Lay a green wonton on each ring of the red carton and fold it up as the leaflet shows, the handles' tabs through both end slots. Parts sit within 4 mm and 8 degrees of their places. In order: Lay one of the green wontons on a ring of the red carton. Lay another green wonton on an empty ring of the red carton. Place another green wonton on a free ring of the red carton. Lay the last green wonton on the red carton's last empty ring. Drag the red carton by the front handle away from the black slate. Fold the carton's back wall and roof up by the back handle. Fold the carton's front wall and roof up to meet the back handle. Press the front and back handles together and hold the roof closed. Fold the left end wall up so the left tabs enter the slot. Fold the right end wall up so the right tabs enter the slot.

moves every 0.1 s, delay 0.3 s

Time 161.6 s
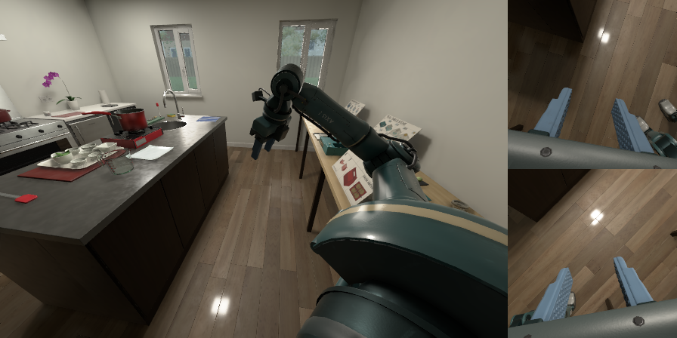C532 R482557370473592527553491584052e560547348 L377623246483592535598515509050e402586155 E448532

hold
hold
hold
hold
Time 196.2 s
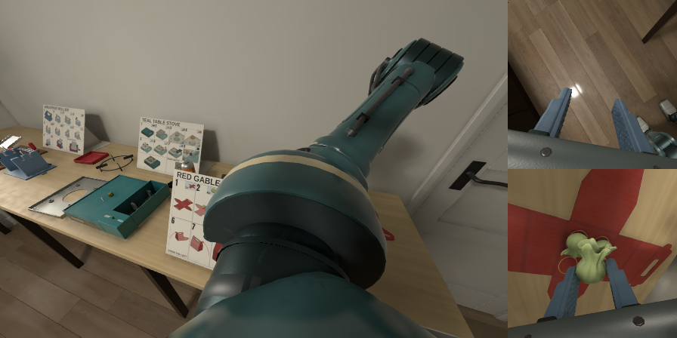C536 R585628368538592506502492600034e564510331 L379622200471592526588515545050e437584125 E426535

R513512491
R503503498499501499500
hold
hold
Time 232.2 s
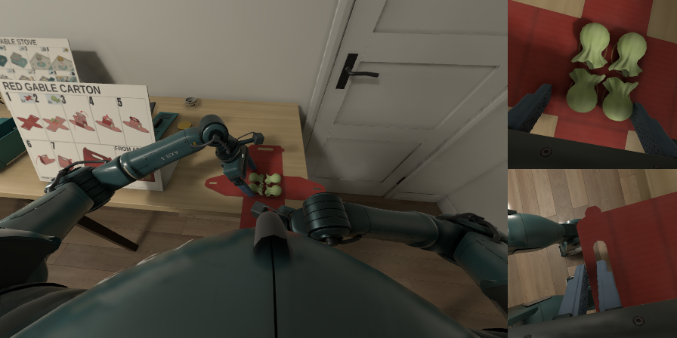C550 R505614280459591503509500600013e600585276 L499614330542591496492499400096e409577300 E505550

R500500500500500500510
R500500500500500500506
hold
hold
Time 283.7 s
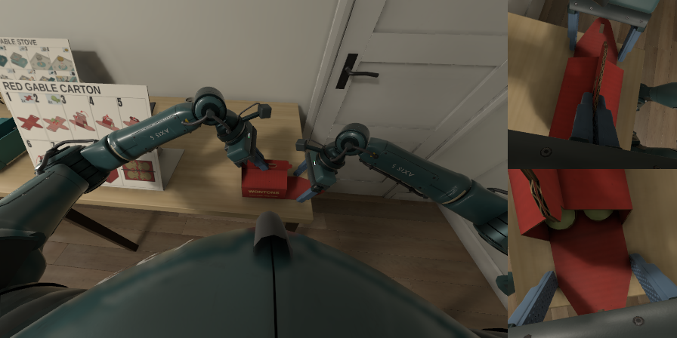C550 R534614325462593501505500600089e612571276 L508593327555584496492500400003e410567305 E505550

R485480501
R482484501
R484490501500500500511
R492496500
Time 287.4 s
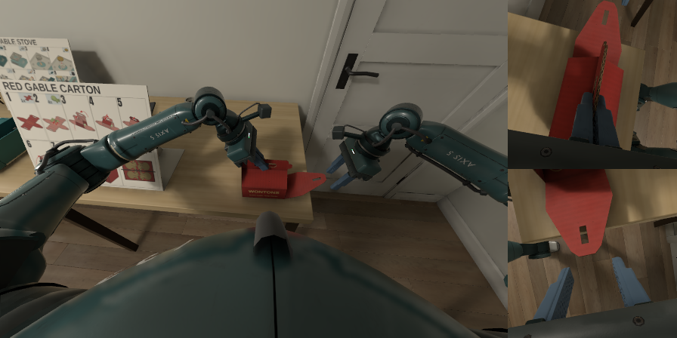C550 R557603325471596502505500600048e622561267 L508593327555584496492500400003e410567305 E505550

hold
R500500500500500500496
hold
R500500500500500500496
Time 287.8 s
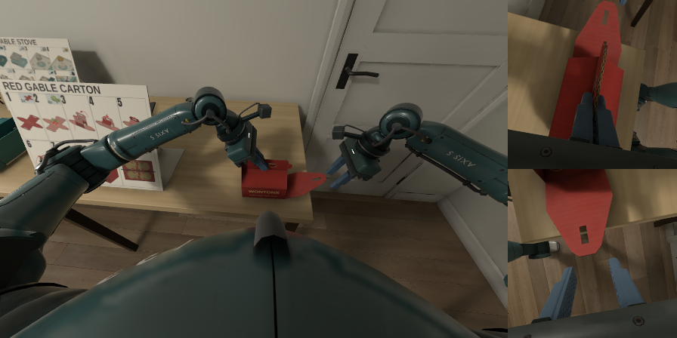C550 R557603325471596502505500600040e622561267 L508593327555584496492500400003e410567305 E505550

hold
R500500500500500500496
hold
R500500500500500500496
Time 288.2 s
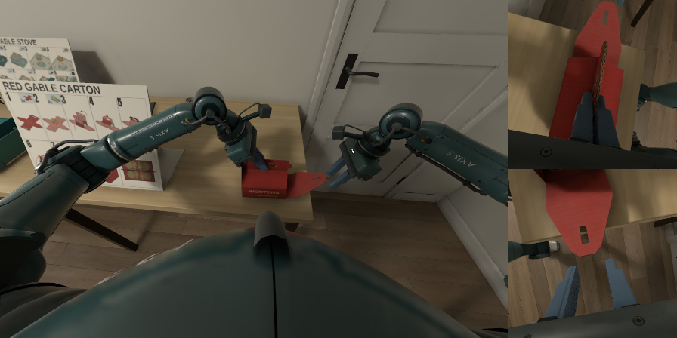C550 R557603325471596502505500600032e622561267 L508593327555584496492500400003e410567305 E505550

hold
R500500500500500500496
hold
R500500500500500500496
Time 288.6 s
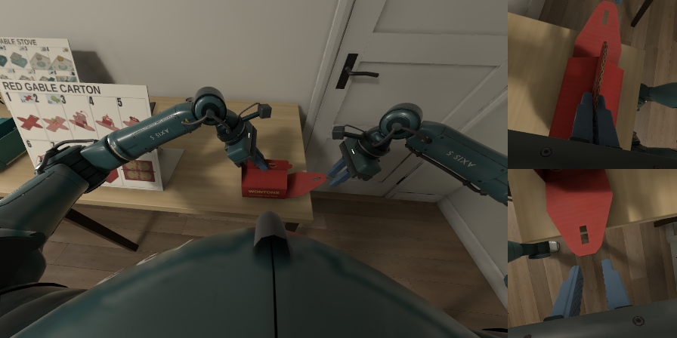C550 R557603325471596502505500600024e622561267 L508593327555584496492500400003e410567305 E505550

hold
hold
R498499501
R486493501500500502500
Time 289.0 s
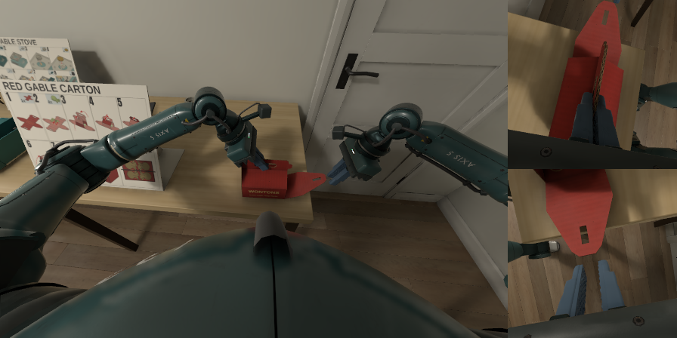C550 R557603324471596502505500600016e622561267 L508593327555584496492500400003e410567305 E505550

R473485502500500505500
R465479502500500508500
R461478501500500509500
R460482502501500507500
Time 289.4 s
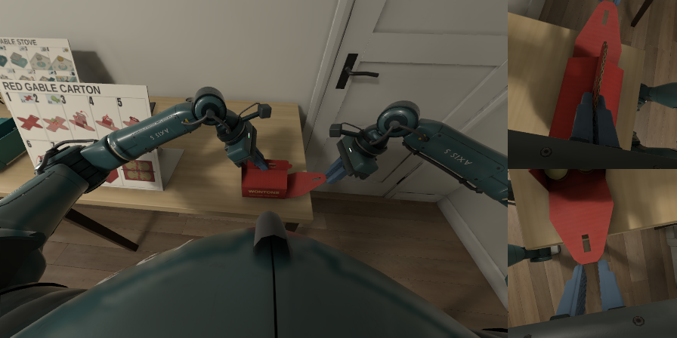C550 R551600325467595502505500600016e620561270 L508593327555584496492500400003e410567305 E505550

R461486502500500504500
R468492502500500502500
R476496502
R483499501
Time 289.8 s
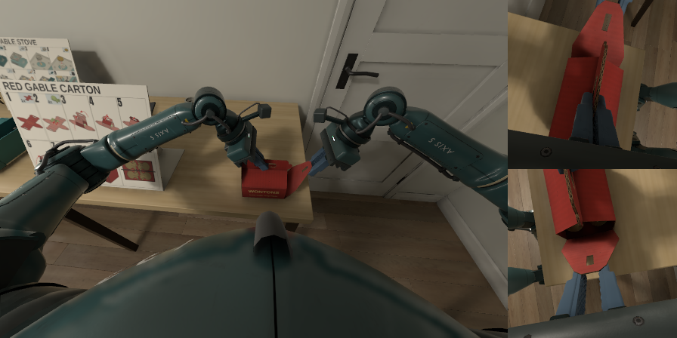C550 R534592326458591502505500600016e613563279 L508593327555584496492500400003e410567305 E505550

R488499500
R493499500
hold
hold
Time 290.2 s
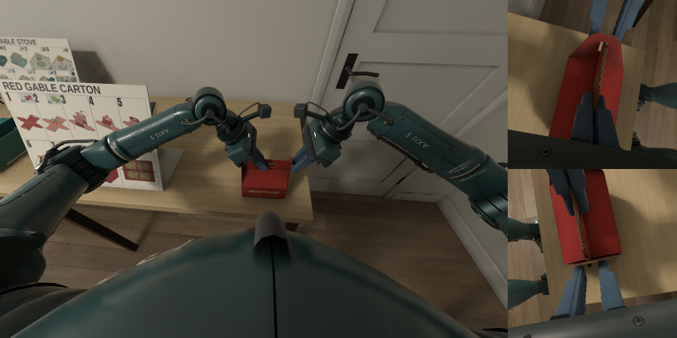C550 R525591326458591502505500600016e608564284 L508593327555584496492500400003e410567305 E505550

R504500499
R509500499 L502500499500500500520
R508500500
R503500500 L500500500
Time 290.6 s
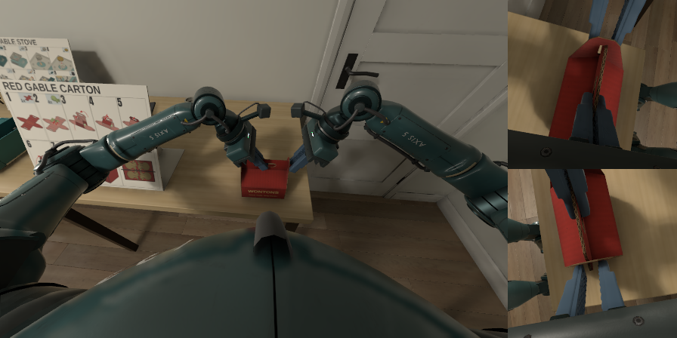C550 R526591326458591502505500600016e608564284 L508593327555584496492500400003e410567305 E505550

hold
hold
hold
R502498500500500500510 L498498500
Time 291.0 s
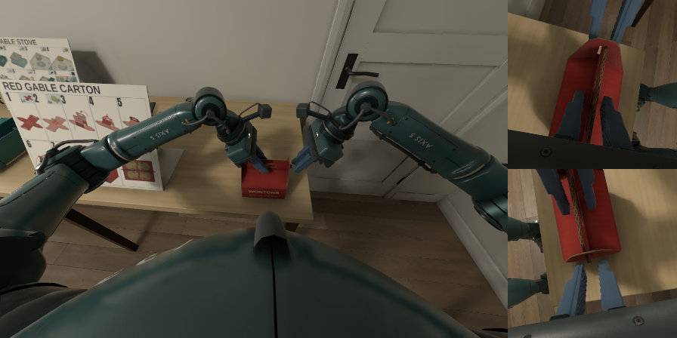C550 R528591326458591503505499600016e610564282 L509593326555584496492500400023e410567305 E505550

R507487497 L490486500
R513474494500500500523 L480472500500500501508
R518465491 L470466499500500502500
R520463490500500500515 L462468497500500504515
R518467492 L457471495500500505500
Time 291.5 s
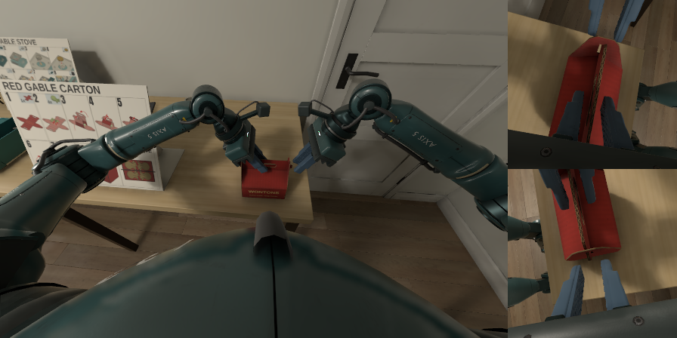C550 R530587325458591502505500600031e612561281 L505589327555584496493500400023e407564305 E505550

R514473493 L456473494500501506511
R507484496 L460477495500501506500
R502495499 L468482496500500505500
L482490498500500503500
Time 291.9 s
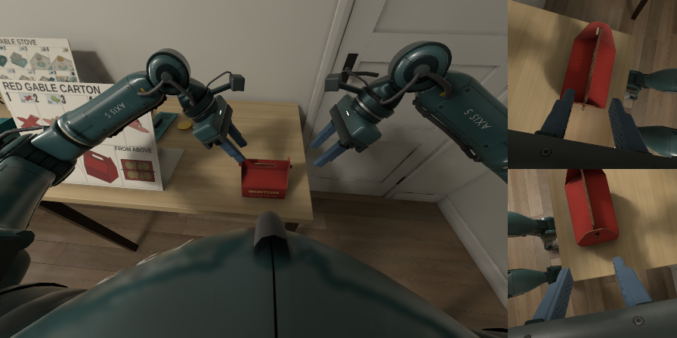C550 R538572321458590503505499600050e616554279 L488575325549587497493500400047e396555301 E505550

L494497499
hold
hold
hold
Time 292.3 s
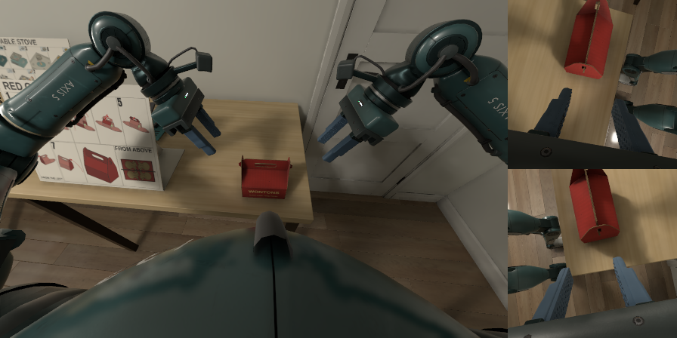C550 R539569321458591503505499600050e617553279 L477568324544590497492500400051e391551298 E505550

hold
hold
hold
hold
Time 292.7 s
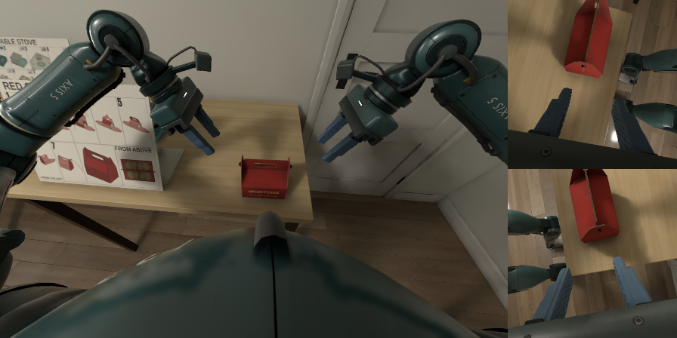C550 R539569321458591503505499600050e617554279 L477568324544590496492500400051e391551298 E505550

hold
hold
hold
hold
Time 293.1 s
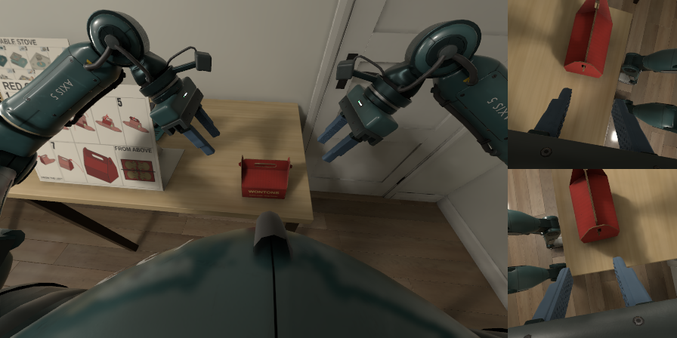C550 R539569321458591503505499600050e617554279 L477568324544590496492500400051e391551298 E505550

done
